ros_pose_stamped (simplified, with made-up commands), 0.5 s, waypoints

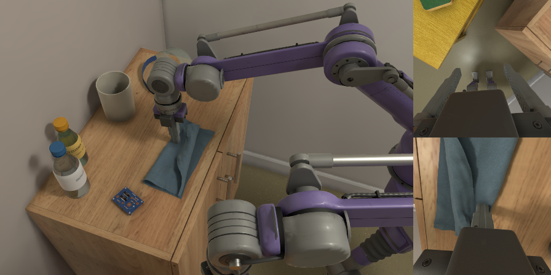R 498 -518 815, -5 4 -100, 80 -60 -7, 0. L 565 -46 975, 0 0 -100, 0 -100 0, 80. Camera 680 132 1686, -24 -56 -79, -92 38 1
right_pose: {position: {x: 0.4983, y: -0.5183, z: 0.8153}, orientation: {x: -0.893, y: -0.448, z: 0.013, w: 0.031}}
right_gripper: {position: 0.0000}
left_pose: {position: {x: 0.5646, y: -0.0457, z: 0.9747}, orientation: {x: 1.000, y: 0.000, z: 0.000, w: 0.000}}
left_gripper: {position: 0.0800}

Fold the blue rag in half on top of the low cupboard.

right_pose: {position: {x: 0.4957, y: -0.5155, z: 0.8125}, orientation: {x: -0.894, y: -0.448, z: 0.017, w: 0.028}}
right_gripper: {position: 0.0240}
left_pose: {position: {x: 0.5647, y: -0.0457, z: 0.9746}, orientation: {x: 1.000, y: 0.000, z: 0.000, w: 0.000}}
